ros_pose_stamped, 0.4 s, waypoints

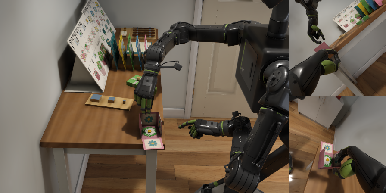R 464 -1 891, 1 -3 -100, 33 95 -2, 23, tips 15 28 124, 24 66 125, 7 65 125, -10 40 66, -21 39 59. L 277 3 755, 50 -15 -85, -82 24 -53, 0, tips 33 -78 95, 29 -110 122, 5 -40 64, -10 -38 58, -22 -37 55. Base. Camera 483 1108 1626, 0 -85 -52, -100 -1 2
right_pose: {position: {x: 0.4636, y: -0.0008, z: 0.8911}, orientation: {x: 0.165, y: 0.986, z: -0.014, w: 0.010}}
right_gripper: {position: 0.0226}
right_thumb: {thumb_x: 0.0151, thumb_y: 0.0279, thumb_z: 0.1243}
right_index: {index_x: 0.0239, index_y: 0.0657, index_z: 0.1251}
right_middle: {middle_x: 0.0068, middle_y: 0.0654, middle_z: 0.1248}
right_ring: {ring_x: -0.0098, ring_y: 0.0400, ring_z: 0.0657}
right_little: {little_x: -0.0214, little_y: 0.0388, little_z: 0.0594}
left_pose: {position: {x: 0.2771, y: 0.0028, z: 0.7546}, orientation: {x: -0.577, y: 0.769, z: -0.220, w: 0.162}}
left_gripper: {position: 0.0000}
left_thumb: {thumb_x: 0.0331, thumb_y: -0.0777, thumb_z: 0.0948}
left_index: {index_x: 0.0289, index_y: -0.1097, index_z: 0.1216}
left_middle: {middle_x: 0.0054, middle_y: -0.0404, middle_z: 0.0638}
left_ring: {ring_x: -0.0097, ring_y: -0.0376, ring_z: 0.0585}
left_little: {little_x: -0.0219, little_y: -0.0374, little_z: 0.0546}
base: {forward: 0.0000, left: 0.0000, turn_left: 0.000}

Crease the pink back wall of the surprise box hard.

right_pose: {position: {x: 0.4424, y: 0.0029, z: 0.8910}, orientation: {x: 0.400, y: 0.916, z: 0.006, w: 0.010}}
right_gripper: {position: 0.0231}
right_thumb: {thumb_x: 0.0151, thumb_y: 0.0280, thumb_z: 0.1243}
right_index: {index_x: 0.0238, index_y: 0.0657, index_z: 0.1251}
right_middle: {middle_x: 0.0068, middle_y: 0.0655, middle_z: 0.1253}
right_ring: {ring_x: -0.0098, ring_y: 0.0399, ring_z: 0.0657}
right_little: {little_x: -0.0210, little_y: 0.0391, little_z: 0.0593}
left_pose: {position: {x: 0.2771, y: 0.0028, z: 0.7547}, orientation: {x: -0.577, y: 0.769, z: -0.220, w: 0.162}}
left_thumb: {thumb_x: 0.0330, thumb_y: -0.0779, thumb_z: 0.0950}
left_index: {index_x: 0.0289, index_y: -0.1096, index_z: 0.1218}
left_middle: {middle_x: 0.0054, middle_y: -0.0404, middle_z: 0.0643}
left_ring: {ring_x: -0.0098, ring_y: -0.0376, ring_z: 0.0584}
left_little: {little_x: -0.0214, little_y: -0.0377, little_z: 0.0548}
